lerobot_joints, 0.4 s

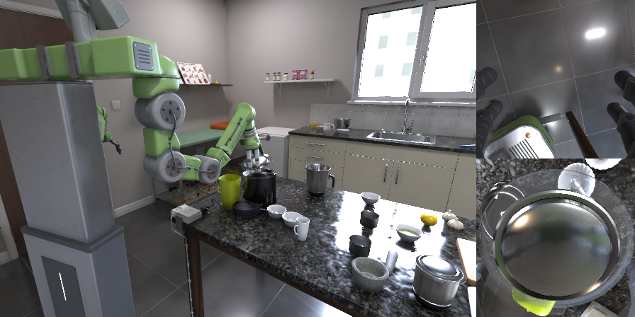R joints 20 0 59 76 116 152 -93, 554 -365 292, 32 -12 -94, -94 -18 -29, 126, tips 18 -77 144, 18 79 143, -18 79 143, -18 -78 144. L joints 39 3 66 55 129 137 -120, 501 527 273, 23 18 -96, 85 -51 11, 112, tips 18 64 147, 18 -64 147, -18 -64 147, -18 64 146. Torso joints 741. Base. Camera -525 -687 628, 90 35 -27, 36 -93 -1
{"right_j1.pos": 19.7, "right_j2.pos": -0.3, "right_j3.pos": 59.2, "right_j4.pos": 75.6, "right_j5.pos": 116.4, "right_j6.pos": 151.8, "right_j7.pos": -92.6, "right_grip.pos": 100, "right_thumb_x.pos": 18.5, "right_thumb_y.pos": -77.4, "right_thumb_z.pos": 144.5, "right_index_x.pos": 18.4, "right_index_y.pos": 79.2, "right_index_z.pos": 143.4, "right_middle_x.pos": -18.4, "right_middle_y.pos": 79.3, "right_middle_z.pos": 143.3, "right_ring_x.pos": -18.4, "right_ring_y.pos": -78.4, "right_ring_z.pos": 143.8, "left_j1.pos": 39.2, "left_j2.pos": 3.2, "left_j3.pos": 66.1, "left_j4.pos": 55.1, "left_j5.pos": 129.2, "left_j6.pos": 136.6, "left_j7.pos": -120.2, "left_grip.pos": 89, "left_thumb_x.pos": 18.4, "left_thumb_y.pos": 64.0, "left_thumb_z.pos": 146.5, "left_index_x.pos": 18.4, "left_index_y.pos": -63.8, "left_index_z.pos": 146.5, "left_middle_x.pos": -18.4, "left_middle_y.pos": -63.8, "left_middle_z.pos": 146.5, "left_ring_x.pos": -18.4, "left_ring_y.pos": 63.9, "left_ring_z.pos": 146.5, "t1.pos": 740.7, "forward.pos": 0.0, "left.pos": 0.0, "turn_left.pos": 0.0}

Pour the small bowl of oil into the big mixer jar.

{"right_j1.pos": 19.3, "right_j2.pos": -3.4, "right_j3.pos": 62.4, "right_j4.pos": 76.8, "right_j5.pos": 114.4, "right_j6.pos": 153.7, "right_j7.pos": -94.0, "right_grip.pos": 100, "right_thumb_x.pos": 17.5, "right_thumb_y.pos": -45.5, "right_thumb_z.pos": 151.4, "right_index_x.pos": 19.4, "right_index_y.pos": 39.2, "right_index_z.pos": 151.4, "right_middle_x.pos": -17.4, "right_middle_y.pos": 39.2, "right_middle_z.pos": 151.4, "right_ring_x.pos": -17.4, "right_ring_y.pos": -37.5, "right_ring_z.pos": 151.8, "left_j1.pos": 40.9, "left_j2.pos": 2.2, "left_j3.pos": 67.0, "left_j4.pos": 55.7, "left_j5.pos": 130.0, "left_j6.pos": 137.1, "left_j7.pos": -121.7, "left_grip.pos": 89, "left_thumb_x.pos": 18.4, "left_thumb_y.pos": 64.1, "left_thumb_z.pos": 146.5, "left_index_x.pos": 18.4, "left_index_y.pos": -63.8, "left_index_z.pos": 145.8, "left_middle_x.pos": -18.4, "left_middle_y.pos": -63.8, "left_middle_z.pos": 145.8, "left_ring_x.pos": -18.4, "left_ring_y.pos": 63.9, "left_ring_z.pos": 145.8, "t1.pos": 740.8, "forward.pos": 12.7, "left.pos": 83.0, "turn_left.pos": -10.3}
